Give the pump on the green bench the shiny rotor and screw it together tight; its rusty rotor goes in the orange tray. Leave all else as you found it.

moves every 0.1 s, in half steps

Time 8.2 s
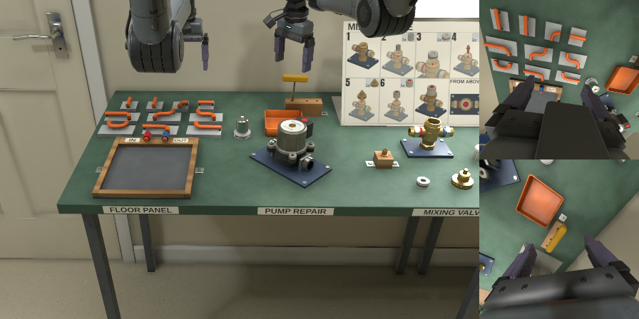C535 R539637568500600500433500574094e573574487 L465633554500600500600500498094e461583463

hold
hold
hold
hold
hold
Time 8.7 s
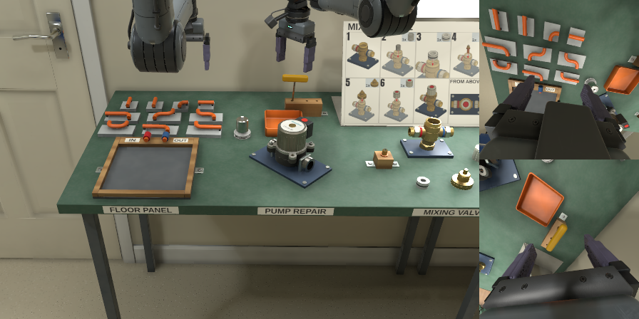C535 R540637568500600500433500574094e575574488 L465633554500600500600500498094e462583463

hold
hold
R501516498501532503460
R505536496503568504460
R506550494503586504460
R505554496502586505500
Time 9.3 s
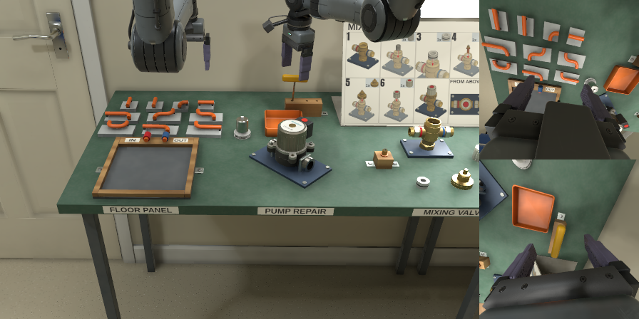C535 R541644567498600501469498595090e576575485 L465633553500600500600500498094e462583463

R501556498502562505460
R498554499503534504471
R500544500502516501500
R500532500
R499518502
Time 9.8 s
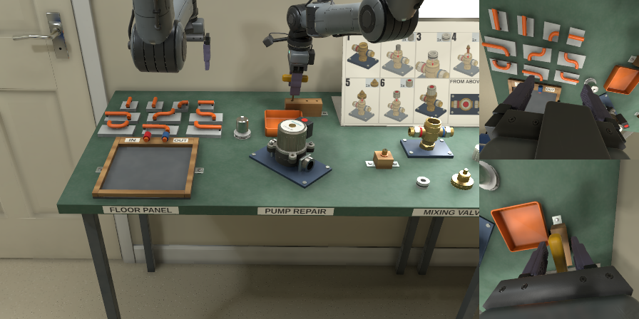C535 R541657566496600503502497600047e574575485 L465633554500600500600500498094e462583463

hold
hold
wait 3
R500500500500500500494
hold
hold
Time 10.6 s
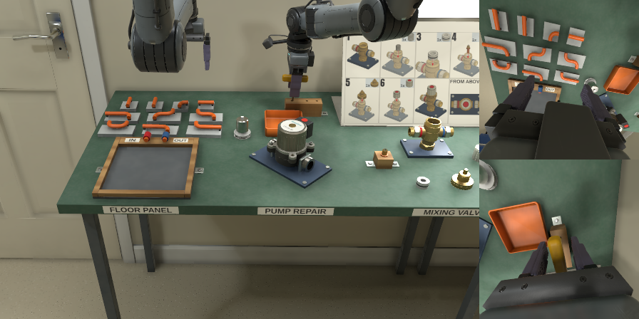C535 R541658567496600503502497600045e574575485 L465633554500600500600500498094e462583463

hold
R500500500500500500494
hold
R500500500500500500494
hold
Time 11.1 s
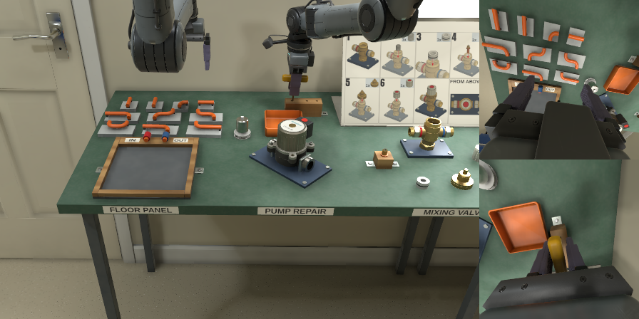C535 R541658567496600503502497600029e574575485 L465633554500600500600500498094e462583463

R500500500500500500494
hold
R500500500500500500494
hold
hold
hold
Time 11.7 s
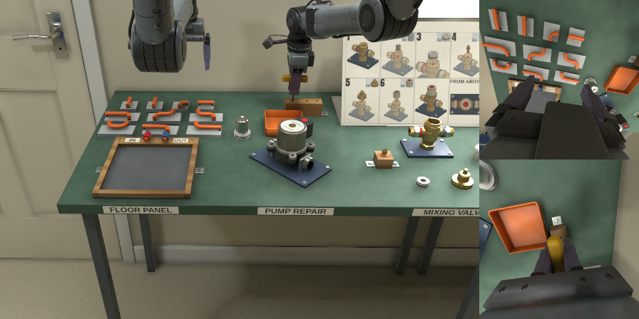C535 R541658567496600503502497600021e574575485 L465633554500600500600500498094e462583463

R500490500498500499494
R499472502499500497500
R498454504497500496500
R496442503496500495500
R496438503496500495500
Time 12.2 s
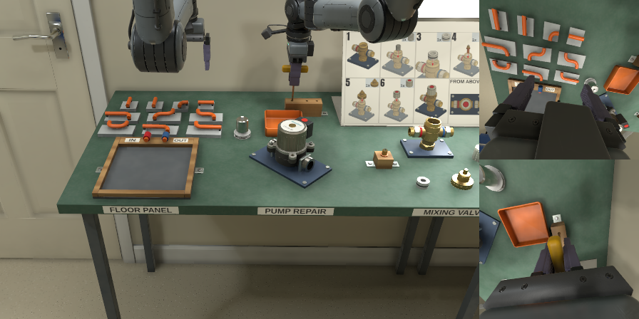C535 R540649567499600501502499600021e574575484 L465633554500600500600500498094e462583463

R500442500
R504452489498504499500
R507468474500512500500
R514484453500522500500
R520494434500530500500
